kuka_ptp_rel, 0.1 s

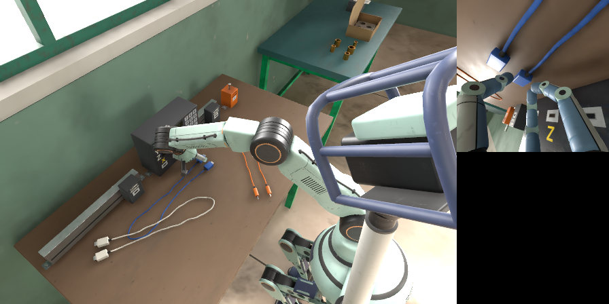R joints -15 37 65 -36 76 23, 598 21 25, 4 -53 -85, 100 7 0, 23, tips 0 -45 147, 6 2 145, -6 2 145. Torso joints 101. Base. Camera 92 557 885, 35 -55 -76, -84 -55 1

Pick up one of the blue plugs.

PTP_REL {A1 0.00, A2 0.28, A3 0.13, A4 -0.12, A5 -0.28, A6 0.30}
GRIP(7.8)
